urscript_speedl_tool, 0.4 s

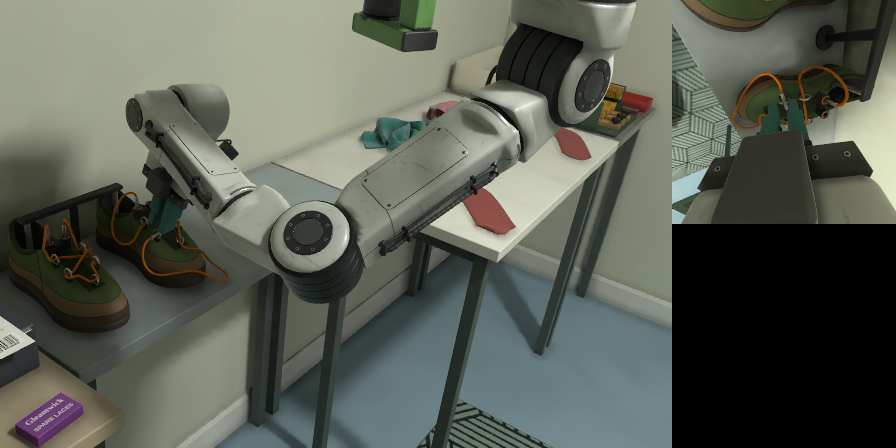R -229 552 995, -28 94 20, -77 -35 54, 15. Camera 664, 5 47 88, 99 -10 0

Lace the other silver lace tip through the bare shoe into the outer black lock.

speedl(in_tool([-0.032, -0.001, 0.043, 0.00, 0.00, 0.00]), a=5)
rq_move(215)
